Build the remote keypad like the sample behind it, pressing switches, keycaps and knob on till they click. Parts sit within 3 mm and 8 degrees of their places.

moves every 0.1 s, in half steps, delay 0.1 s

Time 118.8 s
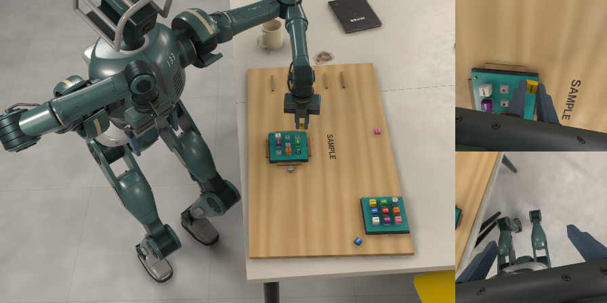C550 R438779490501600500425501433110e367738466 L535857562501600500600499493016e532787636

L484512478500486500500
hold
hold
hold
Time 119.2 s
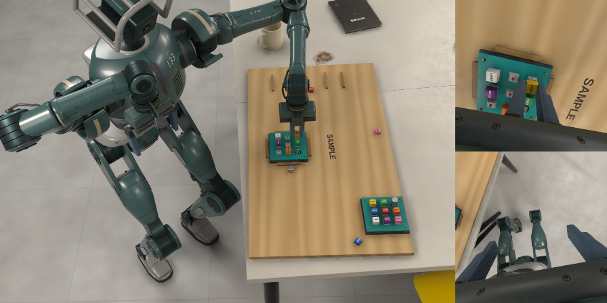C550 R438779490501600500425501433110e367738466 L533859560500600500600500500016e533787633

L500500500
hold
L500502500
L501504502
L501508502501502502500
L502510499
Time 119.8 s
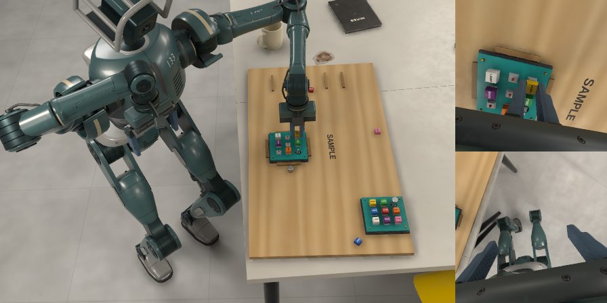C550 R438779490501600500425501433110e367738466 L533859560500600500600500499016e533787633

L500514500
L500518500
L500522500
L500530500
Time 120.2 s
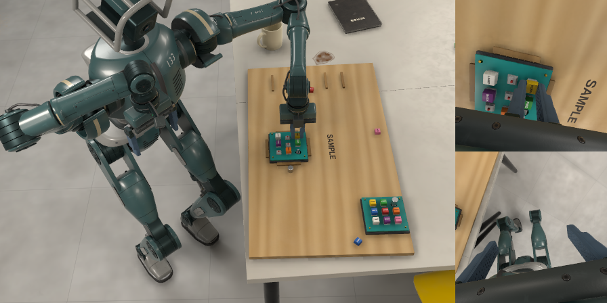C550 R437779490501600500426501433110e367738466 L533861560500600500600500499016e534788632

L500530500
hold
hold
hold
L500516500
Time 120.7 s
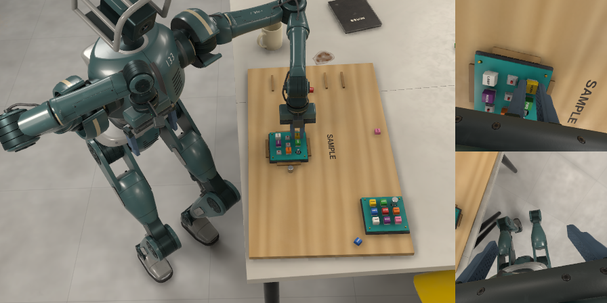C550 R437779490501600500425501433110e367738466 L533861560500600500600500499016e534788632

L500504500498500501510
L500502500498500501505
hold
hold
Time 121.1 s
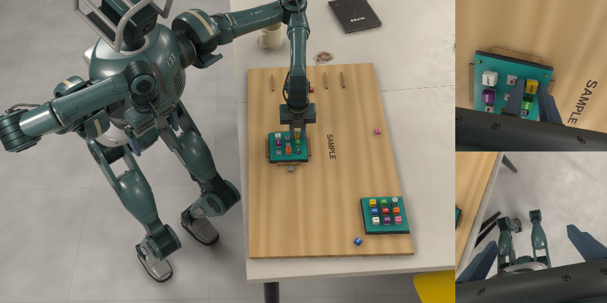C550 R438779490501600500425501433110e367738466 L533861560500600500600500499021e533788633

L500496500
L500480500
L502466504500500500507
L507474527
